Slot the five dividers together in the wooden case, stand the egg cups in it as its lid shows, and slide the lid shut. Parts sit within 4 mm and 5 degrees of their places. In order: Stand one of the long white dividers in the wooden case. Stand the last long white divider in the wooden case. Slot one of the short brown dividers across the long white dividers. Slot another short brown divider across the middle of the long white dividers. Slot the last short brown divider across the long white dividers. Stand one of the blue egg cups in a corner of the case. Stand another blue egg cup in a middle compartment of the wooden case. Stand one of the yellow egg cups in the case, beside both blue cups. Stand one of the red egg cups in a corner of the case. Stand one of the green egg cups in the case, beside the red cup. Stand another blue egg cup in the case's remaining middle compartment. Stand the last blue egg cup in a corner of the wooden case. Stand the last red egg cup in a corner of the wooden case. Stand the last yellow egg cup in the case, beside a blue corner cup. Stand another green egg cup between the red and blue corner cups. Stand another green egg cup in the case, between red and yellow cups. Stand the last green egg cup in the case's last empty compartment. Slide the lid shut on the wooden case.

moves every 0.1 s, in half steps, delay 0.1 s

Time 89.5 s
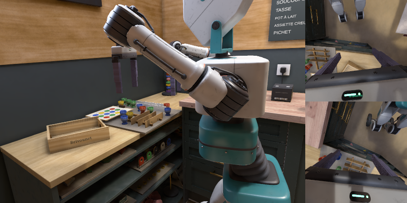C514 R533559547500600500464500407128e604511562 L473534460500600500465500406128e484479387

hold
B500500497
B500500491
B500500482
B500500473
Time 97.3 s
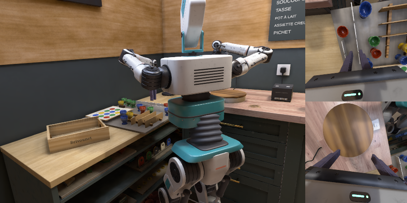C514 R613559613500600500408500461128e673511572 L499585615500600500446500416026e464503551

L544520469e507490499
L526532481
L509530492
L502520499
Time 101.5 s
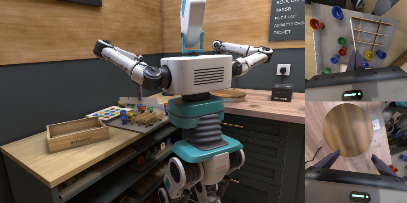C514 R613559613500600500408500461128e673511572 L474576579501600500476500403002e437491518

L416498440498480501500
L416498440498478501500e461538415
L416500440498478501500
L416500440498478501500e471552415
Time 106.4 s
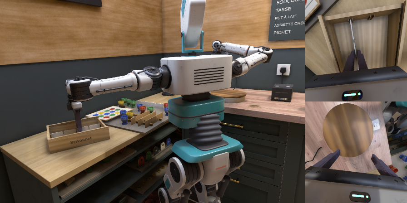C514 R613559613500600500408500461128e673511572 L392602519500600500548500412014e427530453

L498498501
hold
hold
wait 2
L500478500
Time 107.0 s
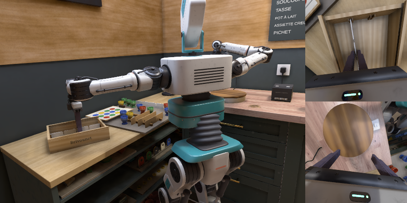C514 R613559613500600500408500461128e673511572 L391601519500600500548500412014e427530453

L501454502500500500512
L510434509
L520422525500502500500
L540438548498512501500
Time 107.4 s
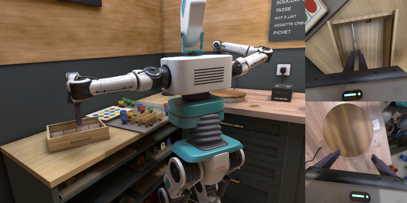C514 R613559613500600500408500461128e673511572 L393590521500600500548500412014e427530453

L557464569498520504500
L565484579498524504500
L568492582500524503500
L570494582500522503500
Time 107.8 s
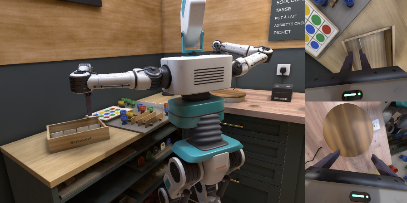C514 R613559613500600500408500461128e673511572 L405582536497600499534500406026e424524462

L570494582500522503500e489458569
L569496583500522503500
L566494583500520503500
L568498582500520503500
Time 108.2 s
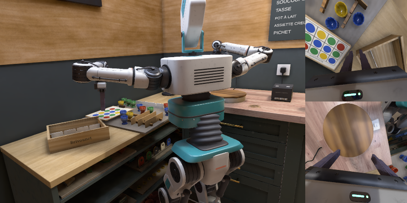C514 R613559613500600500408500461128e673511572 L421581554493600499518500402026e421515478

L569498583501522504500
L569496583501522504500e516468588
L569498583501522502500e523470590
L567498584501522502500
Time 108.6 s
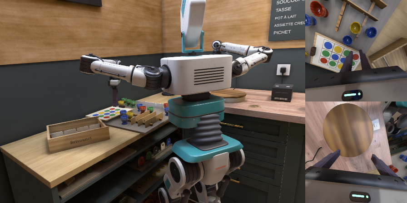C514 R613559613500600500408500461128e673511572 L437581573490600499501500400026e424508498

L568500582503522503500
L569500583503522503500
L569500583503522503500
L569502583504522505500
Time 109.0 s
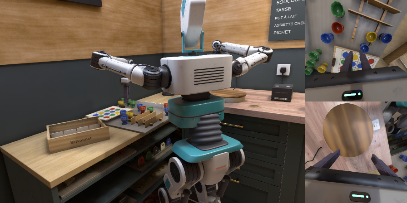C514 R613559613500600500408500461128e673511573 L452581591488599502484500401026e431505519

L567504584504522505500e558496579
L567502584503520503500
L569504583503520503500
L569504583504522505500
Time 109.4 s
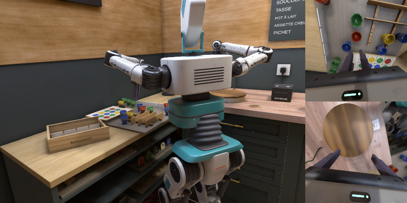C514 R613559613500600500408500461128e673511572 L468581610486599505468500405026e444504537

L566504583502524506500
L564506580502526506500
L558510574504526505500
L550514563504520502500
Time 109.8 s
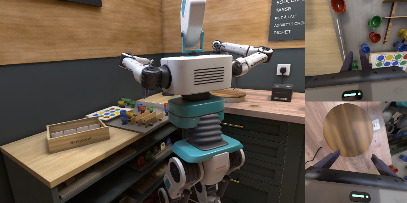C514 R613559613500600500408500461128e673511572 L483583628483598509451499413026e463509552

L539520551504510502500
L527530535
L515534521
L505522512500500500500
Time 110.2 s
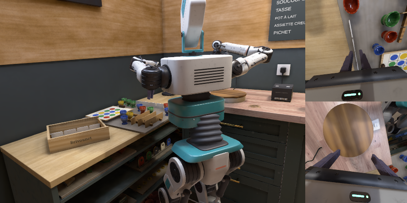C514 R613559613500600500408500461128e673511572 L491588637483598511445500416026e477515559

L501508504
hold
hold
hold
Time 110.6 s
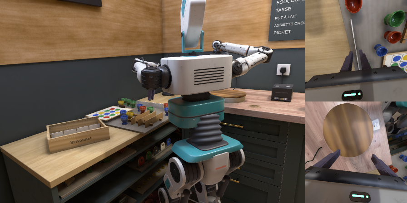C514 R613559613500600500408500461128e673511572 L492590638483598511445500417026e480517560

L498512501
L498526501
L500532500
L500528500
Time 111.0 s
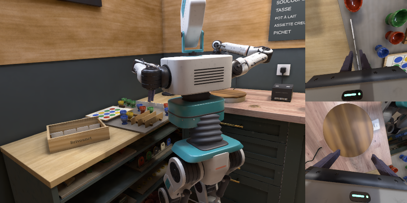C514 R613559613500600500408500461128e673511572 L491594639483598511445500417026e480519560

L500526500
L500524500
L500514500
hold
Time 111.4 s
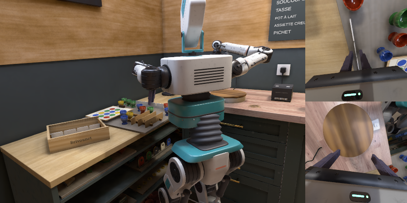C514 R613559613500600500408500461128e673511572 L492599639483598511445500417026e480522560

hold
L500500500500502500474
hold
hold
hold
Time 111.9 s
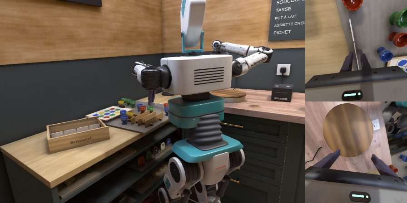C514 R613559613500600500408500461128e673511572 L492600639483598511444500417026e480522560

hold
hold
hold
hold
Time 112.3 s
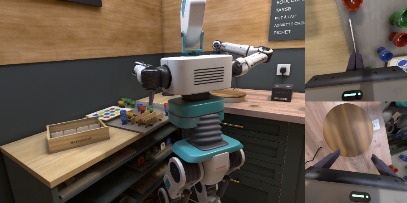C514 R613559613500600500408500461128e673511572 L492600639483598511444500417002e480522560

L500480500
L500456500
L500428500
L495412494500498500500
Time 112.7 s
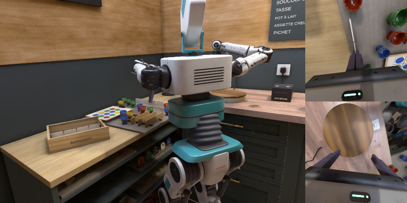C514 R613559613500600500408500461128e673511572 L492593639483598511444500417002e479520560

L478424467500494500500
L459446438500488500500e420442460
L445468421500482500500e411448449
L443484412497478500500
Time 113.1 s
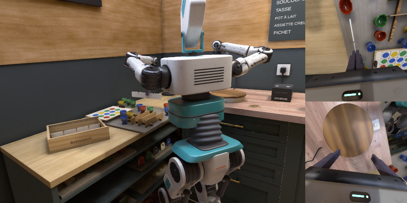C514 R613559613500600500408500461128e673511572 L485578630482598512450501413002e469508555

L440492409497476500500
L439496410497478500500
L439498410497478500500
L439498410497478500500
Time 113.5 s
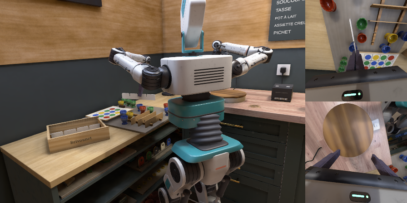C514 R613559613500600500408500461128e673511572 L472576610480598508465501406002e451501541

L439498410499478498500
L440498409499478498500
L440500409497480500500e452496420
L440500412498480501500e458498418
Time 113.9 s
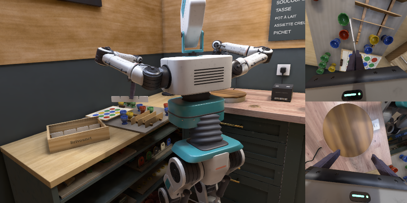C514 R613559613500600500408500461128e673511572 L458575590480598505481501402002e436500524

L440498412498478501500e461506415
L439500410497478500500e464514413
L442500411497480500500
L442500411498480501500
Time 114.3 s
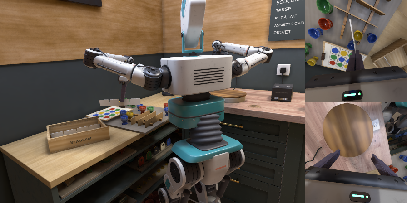C514 R613559613500600500408500461128e673511572 L445575570480598501497501400002e427501505

L440500412498480501500
L440502412497480500500
L441504414498478501500
L441504414498478501500
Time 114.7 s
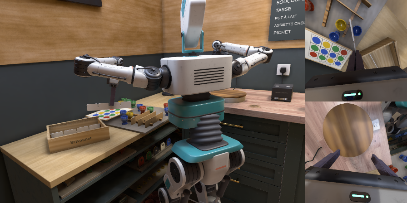C514 R613559613500600500408500461128e673511572 L432575551480598498512500401002e422509483

L440504412498480501500
L440504412498480501500
L440504412498480501500
L441504414498478501500
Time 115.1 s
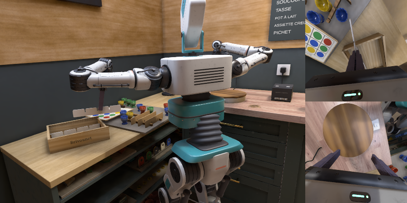C514 R613559613500600500408500461128e673511572 L418576531480598495528501404002e423522463

L443504415498476501500
L445506418498474501500
L451508429498480501500
L461510444498488501500e522514467
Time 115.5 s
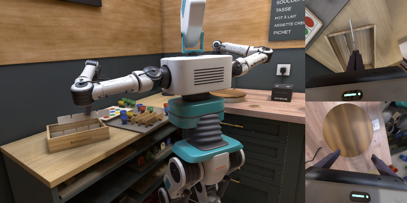C514 R613559613500600500408500461128e673511572 L406577513482598492545501411002e429534449

L471518459e518500472
L480522473e515498477
L490516488e508492485
L497506497
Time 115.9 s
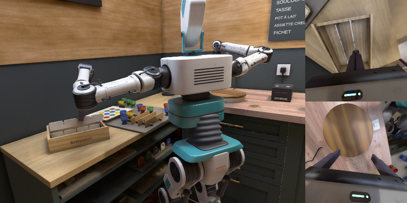C514 R613559613500600500408500461128e673511572 L400581504482598490548500412002e434536442

hold
hold
hold
L498512501
L498522501
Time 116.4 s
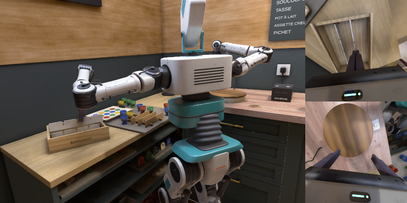C514 R613559613500600500408500461128e673511572 L400582504482598490548500412002e434535441

L499520498
L499514498
L496508498
L495504497
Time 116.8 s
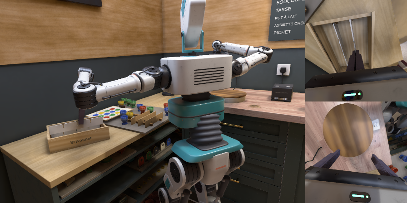C514 R613559613500600500408500461128e673511572 L400586504482598490548500412002e435535441

L496510498
L499520498
L500536500
L500548500
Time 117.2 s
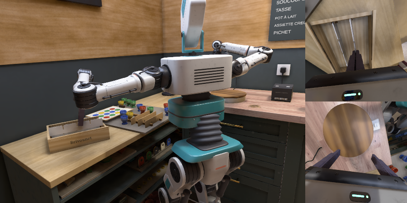C514 R613559613500600500408500461128e673511572 L399588504482598490548500412002e435535440

L500548500
L500542500e503506497
L500534500
L500526500
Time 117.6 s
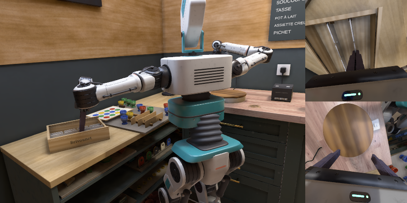C514 R613559613500600500408500461128e673511572 L399599504482598490548500412002e435535439

L500516500
hold
hold
L500506500500500500512
L500502500
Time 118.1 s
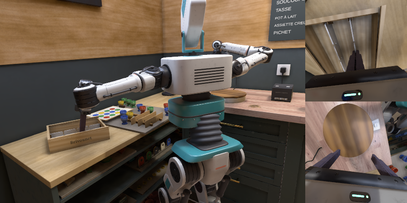C514 R613559613500600500408500461128e673511572 L399601504482598490548500412002e436535439

hold
hold
hold
hold
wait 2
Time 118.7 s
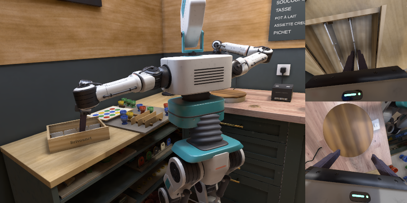C514 R613559613500600500408500461128e673511572 L399602504482598490548500412014e436535439

L500478500
L501454502500500500512
L511432507
L522420518499498498500e485500520
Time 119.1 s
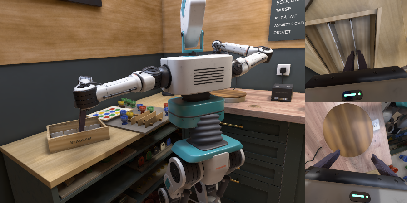C514 R613559613500600500408500461128e673511572 L400595504482598491548501412014e436535439

L548436539500492497500
L571462558503486495500
L583480566502482493500
L586488566502482493500
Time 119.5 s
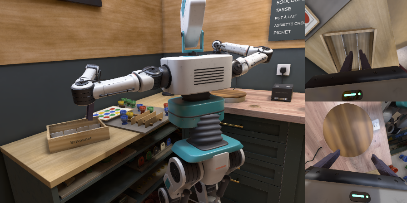C514 R613559613500600500408500461128e673511572 L412582514485598491554501416026e431532446

L587494568505484493500
L587496568505484493500
L586498569505484493500
L586500569506484492500
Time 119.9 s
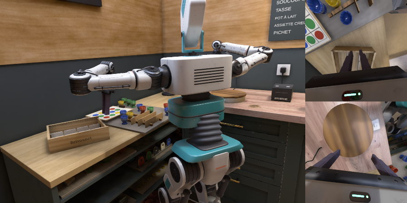C514 R613559613500600500408500461128e673511573 L431581529490599491565500424026e424525459

L587502571506484492500e485464580
L587504571506484495500
L586504569506484495500
L586508569508484494500
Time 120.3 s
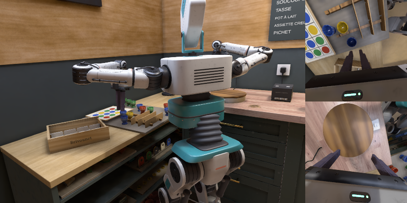C514 R613559613500600500408500461128e673511573 L451581544494600494573500432026e421517478

L584512570508482494500
L583514569508482494500e513478588
L571520561508486494500e518486578
L558526548506490495500e517498564
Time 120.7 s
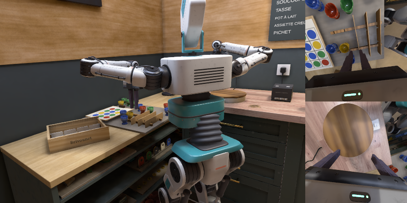C514 R613559613500600500408500461128e673511572 L469584559498600498582500442026e423512499

L537532532e513502544
L521534519e506508526
L509522508
L501508504
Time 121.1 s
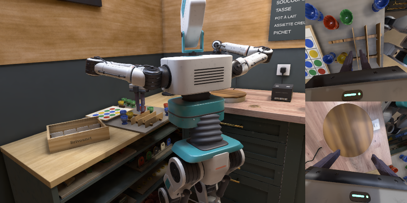C514 R613559613500600500408500461128e673511572 L477590565500600500583500445026e426512511

hold
L499502498
hold
L500500500
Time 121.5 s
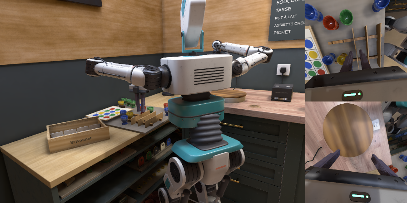C514 R613559613500600500408500461128e673511572 L477591565500600500583500445026e426512511

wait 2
L497510497
L496522495
L496528495
L499530498
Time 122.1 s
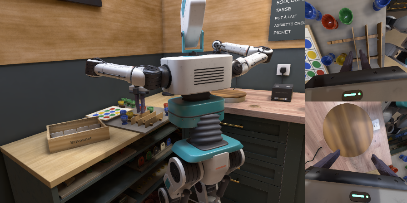C514 R613559613500600500408500461128e673511572 L476593564500600500583500445026e426514510

L500528500
L500522500
L500512500
L500504500
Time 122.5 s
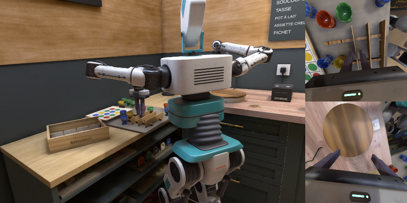C514 R613559613500600500408500461128e673511572 L476599564500600500583500445026e425516511

hold
L500500500500500500474
hold
hold
hold
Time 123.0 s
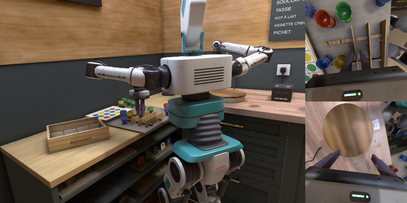C514 R613559613500600500408500461128e673511572 L476600564500600500583500445024e425517511

hold
hold
hold
hold
L500480500
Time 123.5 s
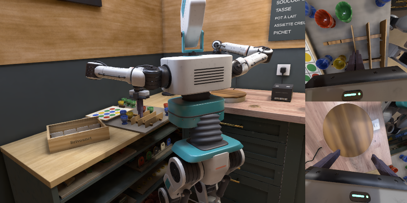C514 R613559613500600500408500461128e673511572 L476600564500600500583500445002e425517511

L500458500
L500432500
L497416497
L479424484498492501500e496470467
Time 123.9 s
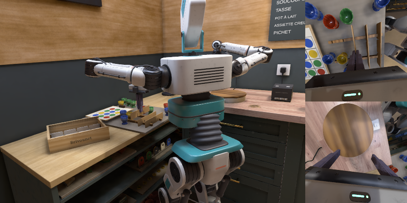C514 R613559613500600500408500461128e673511572 L476588564500600501583500445002e425513509

L457444470499484498500e490484444
L442466462499476498500e484500427
L436480457498468501500
L430488454498466501500
